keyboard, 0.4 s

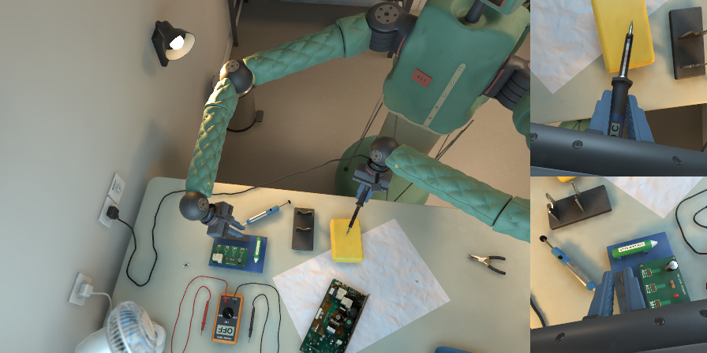R -115 1154 398, 59 80 -11, -17 -1 -98, 14. L 301 1117 503, -14 95 -28, -90 0 44, 20. Base. Camera 1257, -2 89 46, 100 3 0

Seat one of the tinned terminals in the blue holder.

R> d7 f39 s1 q1 j1 L> a1 x20
